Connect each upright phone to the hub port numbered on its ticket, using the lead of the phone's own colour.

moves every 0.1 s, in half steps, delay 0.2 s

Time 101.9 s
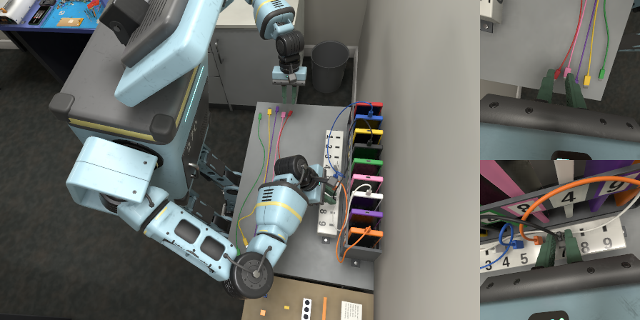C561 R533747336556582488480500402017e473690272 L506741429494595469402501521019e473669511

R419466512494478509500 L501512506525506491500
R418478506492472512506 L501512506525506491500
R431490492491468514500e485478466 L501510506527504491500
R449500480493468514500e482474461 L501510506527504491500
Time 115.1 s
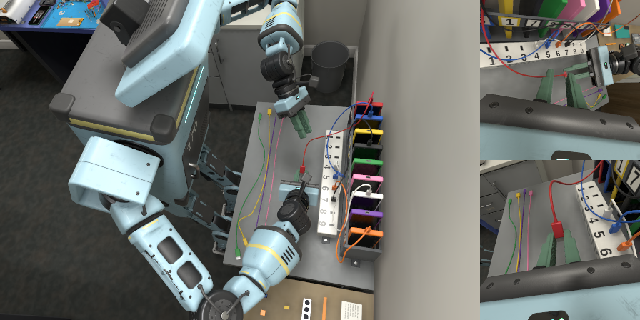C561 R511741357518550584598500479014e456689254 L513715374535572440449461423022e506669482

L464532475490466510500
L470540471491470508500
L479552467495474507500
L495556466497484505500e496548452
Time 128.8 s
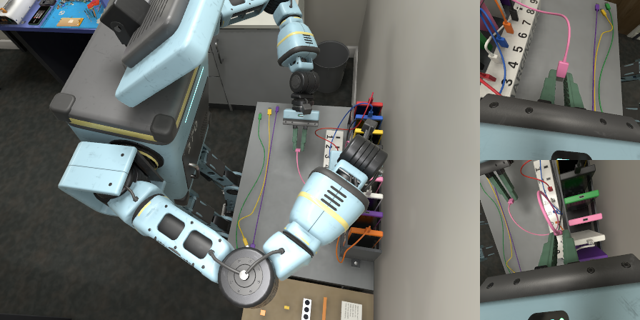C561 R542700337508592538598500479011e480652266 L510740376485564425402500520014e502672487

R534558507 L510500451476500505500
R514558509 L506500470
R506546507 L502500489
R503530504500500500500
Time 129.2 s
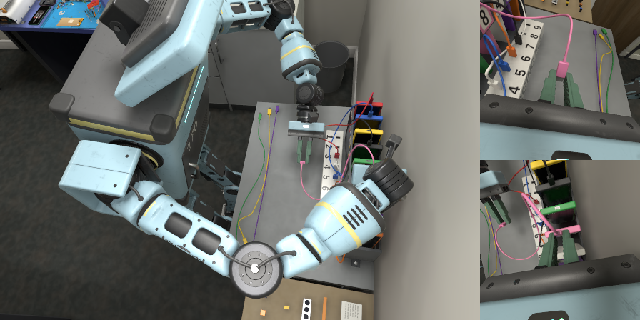C561 R554709337510587548598500479011e482660271 L512740365483551415402500520014e501683481

R500522500 L498500500498500500500
R498518500
R498514500 L500502500500500500500
R500510498
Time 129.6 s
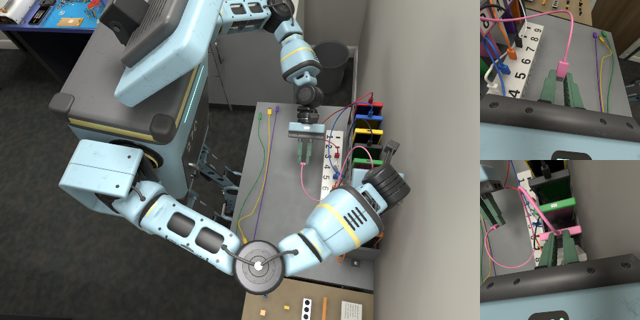C561 R554716337510587548598500479011e483664272 L512740364483550415402500519014e501685480

hold
hold
hold
R500510498
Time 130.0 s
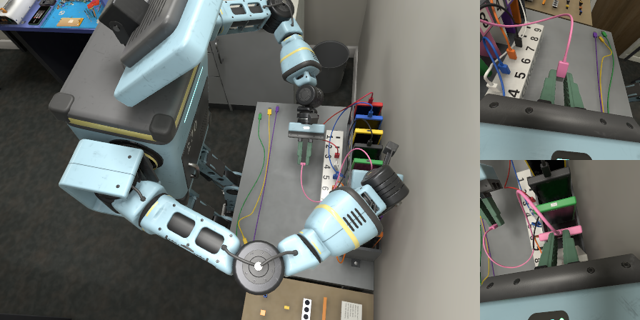C561 R554717338510587548598500480011e482665272 L512740364483550415402500519014e501685480

R500516498
R500522498
R500522498
hold
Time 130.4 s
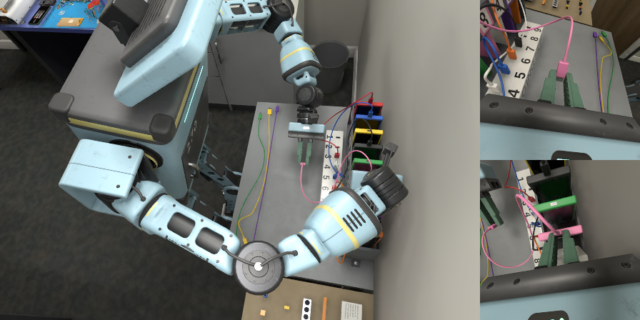C561 R554718338511587549598499480011e482665272 L512740364483550415402500519014e501685480

hold
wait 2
R500512498
R500504498496500501511
R500502498
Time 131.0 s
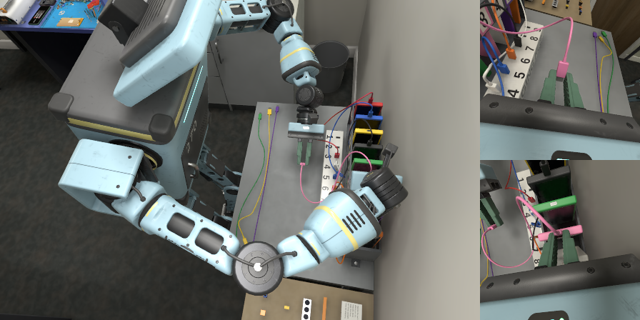C561 R554718338511586549598499480011e482666272 L512740364483550415402500519014e501685480

hold
hold
hold
hold
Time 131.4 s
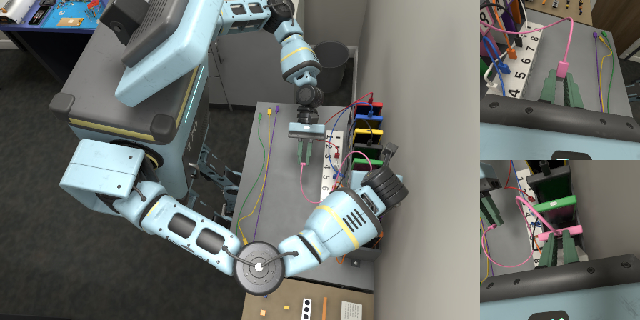C561 R554718338510587548598500480011e482666272 L512740364483550415402500519014e501685480

R500494500
R499464494e498476492
R497432484502500500500e496462482
R494418481e492460479
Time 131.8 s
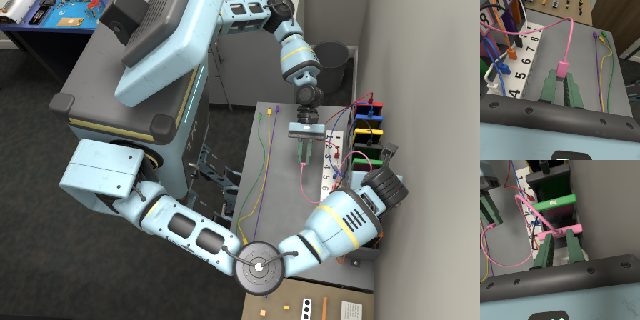C561 R554717337510587548598499480022e482665272 L512740364483550415402500519014e501685480

R487424484502504502500e487466478
R464444501507516503500e474478460
R438474517511526504500e461492447
R426496525513532505500e456500446
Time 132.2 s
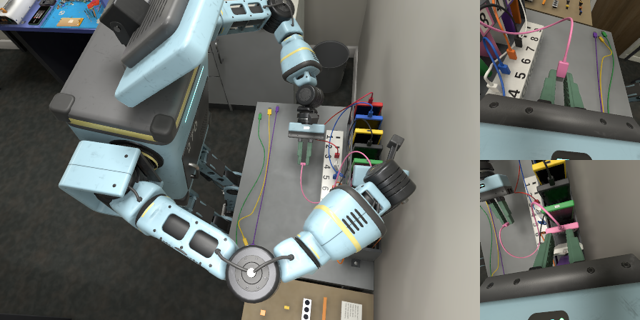C561 R552700334512586549597500476022e479656265 L513740364483550415402500519014e501685480

R424498528513534505500 L500498500
R428506529514534507500
R436510527514534507500
R446516525512534508500
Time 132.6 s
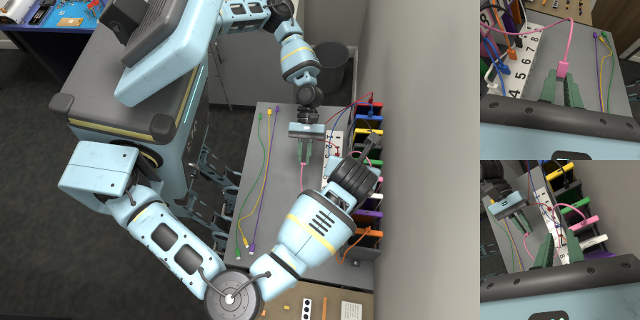C561 R536698339522582553589506454022e470656255 L512740364483550415402500519014e501685480

R456520523512534508500
R464524522513534505500
R471528518513536505500
R473526516514536507500
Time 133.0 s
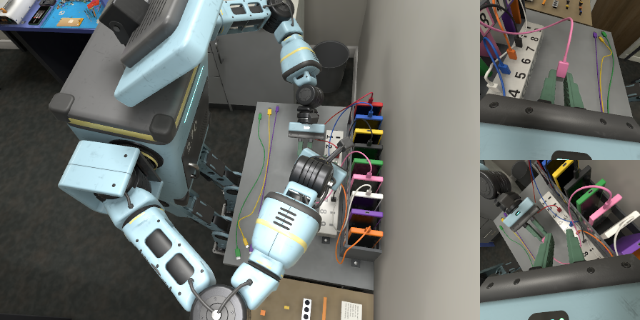C561 R526701344530579553576514436022e466658252 L512740364483550415402500519014e501685480

R473526516512534508500
R473528518511534506500
R473528518513536505500
R473528518513536505500
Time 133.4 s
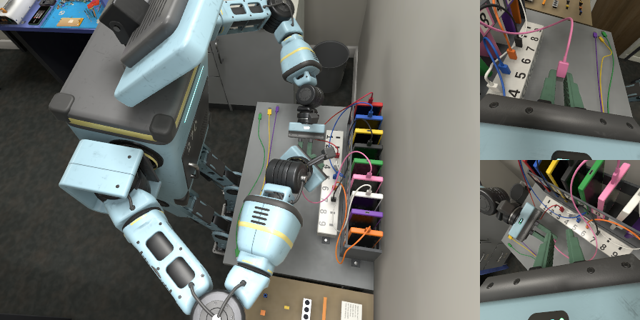C561 R519707349542575551554524419022e464665251 L512740364483550415402500519014e501685480

R473528516513536505500e503542514
R473528516511534506500e504544518
R473528516512534508500e502552522
R475526515513536505500e501556526
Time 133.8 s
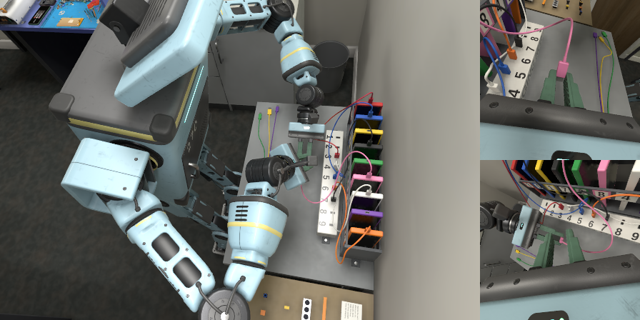C561 R514713352551573546532533411022e464673253 L512740364483550415402500519014e501685480

R472528514513536505500
R472528514511534506500
R473530516511534506500
R480540520511530506500
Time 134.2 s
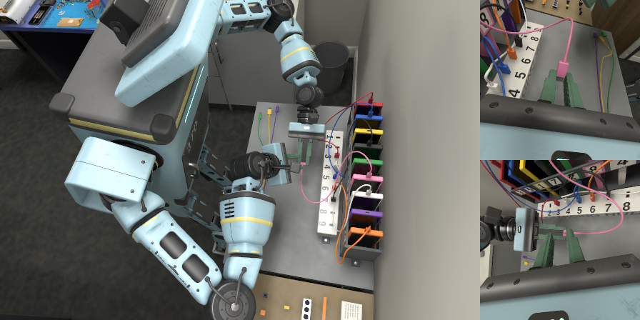C561 R507719356560571537504544410022e464688260 L512740364483550415402500519014e501685480

R491550524509526504500
R507556525505516503500e497540535
R519554523e501522524
R527536513e502508512
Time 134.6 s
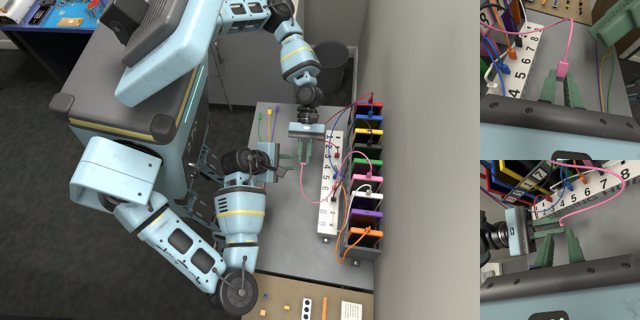C561 R503727359564571530485549414022e463698267 L512740364483550415402500519014e501685480

R529522504e505502505
R533510500e506494501
R530508498e506494501
R518504498
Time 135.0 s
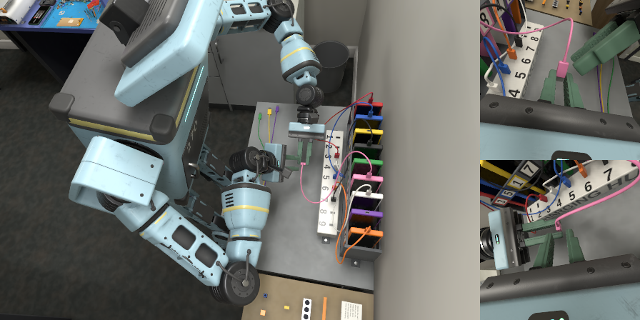C561 R509736363564571529483550415022e464700271 L512740364483550415402500519014e501685480

R506504499
hold
R500498500500500500478
hold
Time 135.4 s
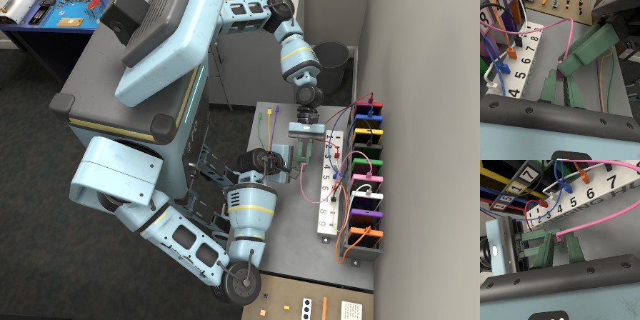C561 R513737362564571529483550415022e465700271 L512740364483550415402500519014e501685480

hold
hold
hold
hold
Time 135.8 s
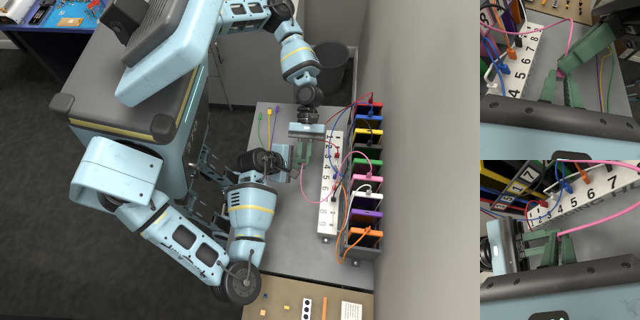C561 R513737362564571529483550415006e465700271 L512740364483550415402500519014e501685480

L500500500500500500512
hold
hold
hold
L502490522
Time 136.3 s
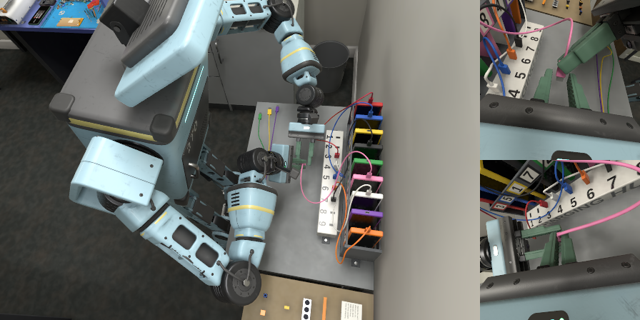C561 R513737362564571529483550415006e465700271 L512740364483550415402500519026e501685480

L508470560504500499500e481468549
R499502484492500500500 L508468588512500498500e474446564
R499504453476500503500 L498486600522500496500e474436562
R497506427467500507500 L488502600529500494500
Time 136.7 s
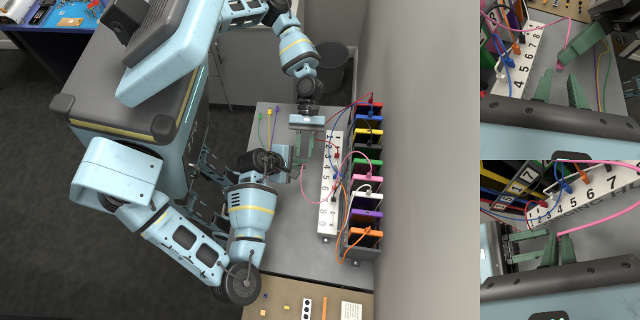C561 R513737362564572528483549415006e465700271 L514736373484552416402500519026e499682485

R496510419463500509500 L483512599535500493500
R496508421463500509500e506466478 L481514598537502492500
R497506423463500508500e508466480 L481514598538502494500
R503510426465502507500e505472483 L483514599538500494500
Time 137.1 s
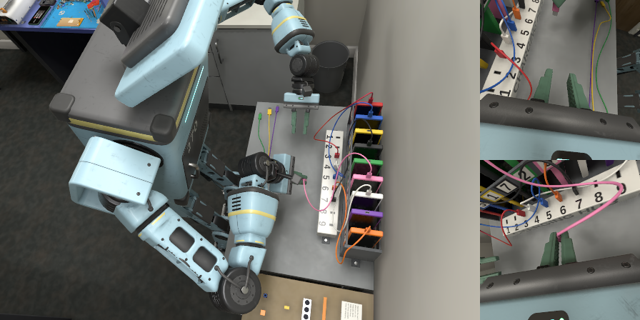C561 R512738347560579510481526405006e465694266 L511737395487570430402501519026e492669498

R513518432469502506500e502480487 L483514599537500492500
R528522447478500504500e501486494 L483510599535500493500
R541530469490500502500e502496500 L481512600536500495500
R550528486e505500505 L487510576530500496500
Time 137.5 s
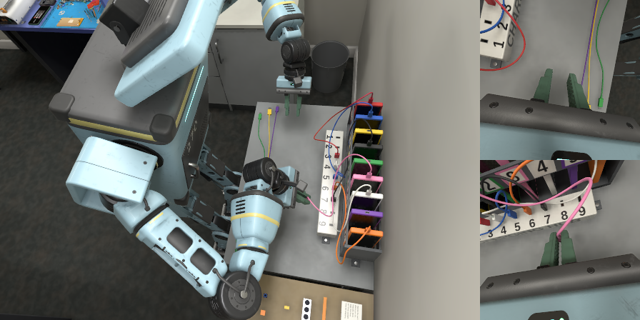C561 R514741331556582490480502402006e466688262 L507739416491587451402501520026e483662506

R553518491e510498508 L493504538
R549508490 L500500508504500499500
R545504491
R537500492
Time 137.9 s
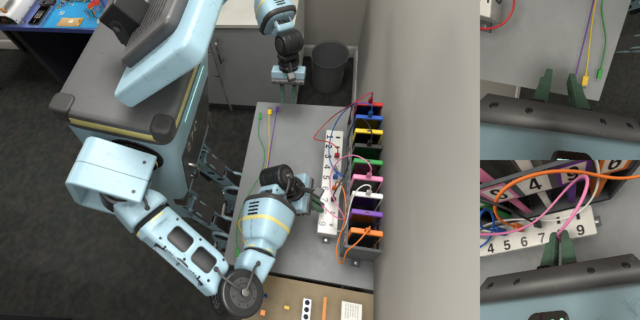C561 R526746328556582488480499402006e468687263 L505741429493594466402500519026e476659511

R528498496
R518500496
R508506498
R502508498
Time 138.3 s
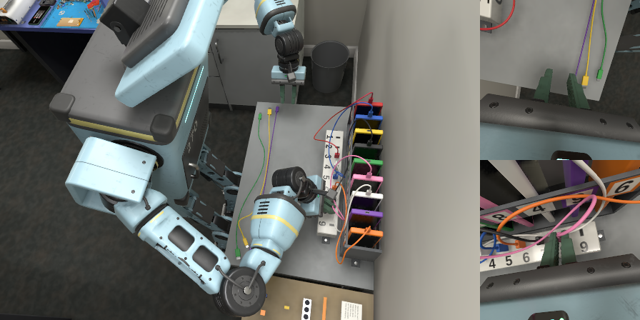C561 R532746326556582488480500402006e469687264 L505741429493594466402500520026e476659511

R500508500
R500508498
hold
hold
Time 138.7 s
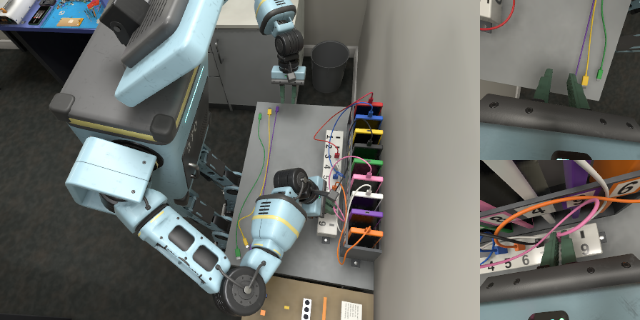C561 R532747326556582489480500402006e469687264 L505741429493594466402500520026e476659511

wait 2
R500510498
R498518498
R498522498
R498524498
